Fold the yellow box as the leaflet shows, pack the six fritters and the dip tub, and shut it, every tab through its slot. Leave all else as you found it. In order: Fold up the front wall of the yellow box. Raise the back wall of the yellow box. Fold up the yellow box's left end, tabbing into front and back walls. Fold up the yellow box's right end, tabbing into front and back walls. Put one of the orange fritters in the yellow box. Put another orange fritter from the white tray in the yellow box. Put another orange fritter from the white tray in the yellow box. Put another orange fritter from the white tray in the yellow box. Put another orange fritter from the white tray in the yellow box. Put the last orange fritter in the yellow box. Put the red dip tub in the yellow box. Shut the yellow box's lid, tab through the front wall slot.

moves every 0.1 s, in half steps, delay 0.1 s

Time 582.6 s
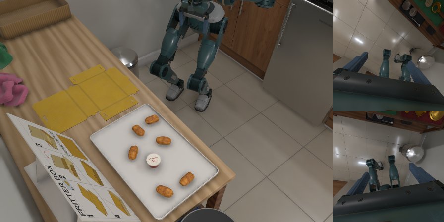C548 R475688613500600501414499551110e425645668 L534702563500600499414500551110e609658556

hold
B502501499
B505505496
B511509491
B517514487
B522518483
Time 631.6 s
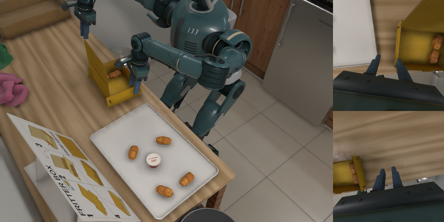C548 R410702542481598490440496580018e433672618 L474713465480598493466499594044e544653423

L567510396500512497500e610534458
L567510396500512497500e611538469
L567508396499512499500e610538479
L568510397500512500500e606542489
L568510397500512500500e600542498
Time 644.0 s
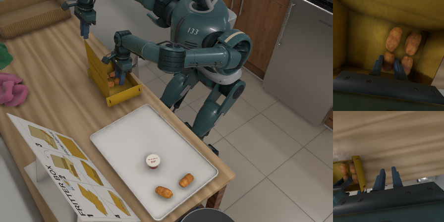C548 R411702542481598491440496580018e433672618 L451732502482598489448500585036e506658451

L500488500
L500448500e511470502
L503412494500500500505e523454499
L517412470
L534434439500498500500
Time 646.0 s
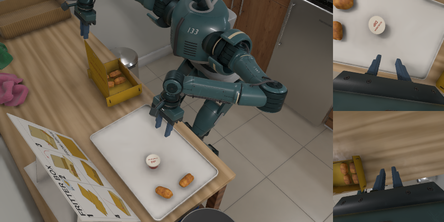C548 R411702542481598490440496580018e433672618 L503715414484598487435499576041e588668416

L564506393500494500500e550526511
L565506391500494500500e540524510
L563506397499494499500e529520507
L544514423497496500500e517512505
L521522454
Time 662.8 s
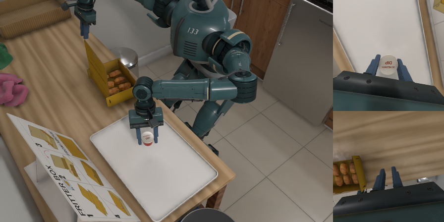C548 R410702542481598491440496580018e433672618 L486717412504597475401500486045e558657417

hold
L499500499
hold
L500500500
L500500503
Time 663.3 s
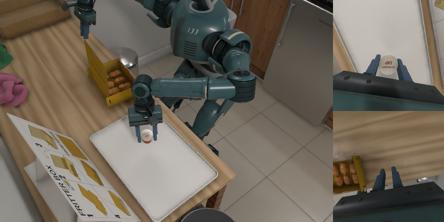C548 R411702542481598491440496580018e433672618 L486718412504597476401500486045e558657417

L491496533500494500500
L480490572500486500500
L475486592500482500500
L475488594500482500500
L475488597500482500500e446472529
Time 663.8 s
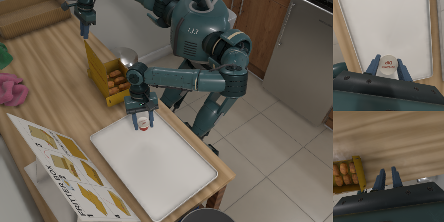C548 R411702542481598491440496580018e433672618 L481715430506597476404500474045e549653421

L475488594500482500500
L473488594500484500500
L468490596503484500500
L461492598503484500500
L454494597500484500500
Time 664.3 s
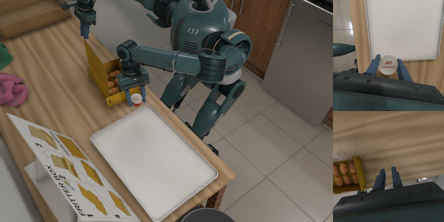C548 R411702542481598491440496580018e433672618 L472712459511597478410500457045e532648432

L446496597500486500500e422490567
L437498594500488500500e424496574
L441506584501490501500e432506571
L450514571501492501500
L469512542
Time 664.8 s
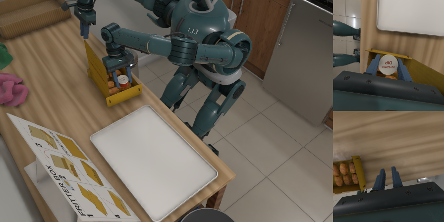C548 R410702542481598491440496580018e433673618 L457714482513597479415501448045e512648451

L489504515
hold
hold
L499500499
hold
L501508499
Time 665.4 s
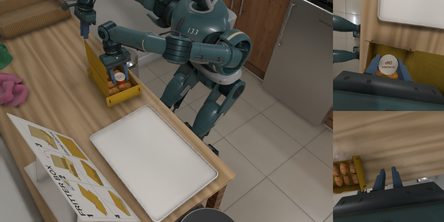C548 R410702542481598491440496580018e433673618 L456714483513597480415500448045e511649452

L504524493
L505540486
L505550488
L504552493
L503550494
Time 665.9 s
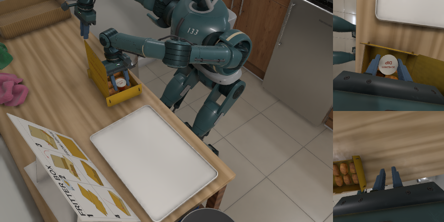C548 R410702542481598491440496580018e433673618 L457725481513597480414500448045e510654449

L503540494
L503528497
L500514500499500501515
L500506500
hold
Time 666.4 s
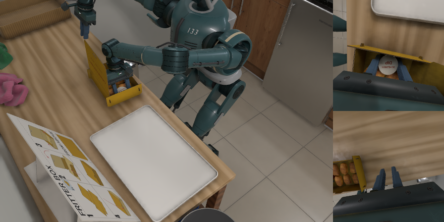C548 R411702542481598491440496580018e433673618 L458731480512597479414500448051e509657448

L500502500
L500500500
L500496500
L499478501
L497440503
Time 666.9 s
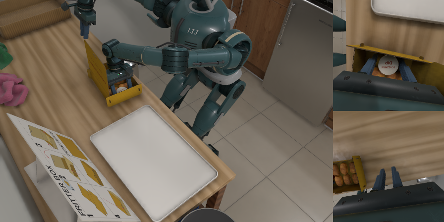C548 R410702542481598491440496580018e433673618 L458731480512597479414500448060e509656449

L496408504499506499495
L493396507494520500500
L488402510489536503500e512448528
L483416512483552503500e511452532
L479428511480562504500e511460529
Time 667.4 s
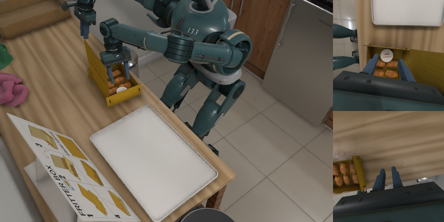C548 R411702542481598491440496580018e433672618 L455704482504595469404495472055e513643454

L476430511479566505500
L476430514479566505500
L478432515479566505500
L475434515479568505500
L468438511479566505500
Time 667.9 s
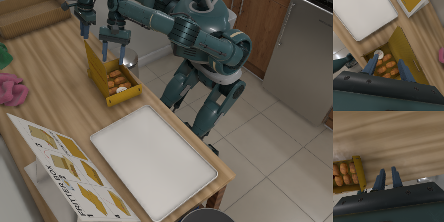C548 R410702542481598491440496580018e433672618 L449687486478588457405491530055e517635458

L456446506480566506500
L439462495482562505500
L426478486482556505500
L419494479485548505500
L430502479489536503500
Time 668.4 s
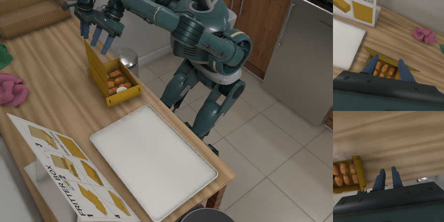C548 R411702542481598491440496580018e433672618 L433676485450578463438497579055e517637456

L464502489
L491500498499504501500
hold
L500502500500500500500
L501512501
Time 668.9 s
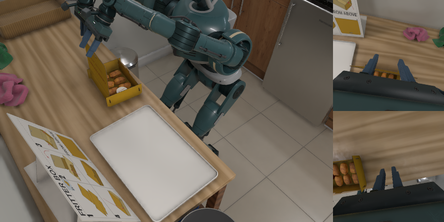C548 R411702542481598491440496580018e433672618 L426676483445576467448500585055e516639455

L503536503
L512548508
L532538519e510494493
L549524529
L555522535
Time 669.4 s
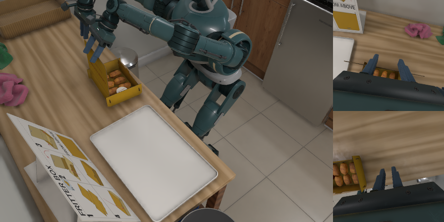C548 R410702542481598491440496580018e433672618 L431684486445576467448500585055e517638453

L554530533
L549540532
L546548529501500496500
L543556527504500490500
L541558524509500484500
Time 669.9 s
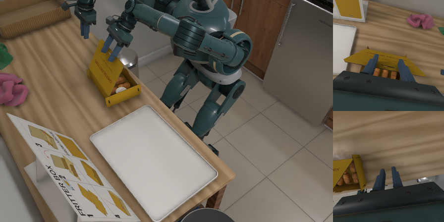C548 R411702542481598491440496580018e433672618 L446693495446577467448500585055e519637453

L538562524515500478500
L532564521516500474500
L523564516516500474500
L516560509513500477500
L509550505511500483500
